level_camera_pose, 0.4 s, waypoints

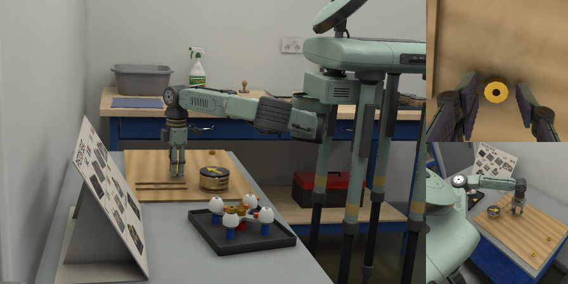R -100 528 1644, 0 100 0, -37 0 93, 41. Base. Camera 1415, 1 25 97, 100 -5 0
R475632661500600500463500593041 B500500500

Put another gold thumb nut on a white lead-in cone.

R475633661500600500463500593042
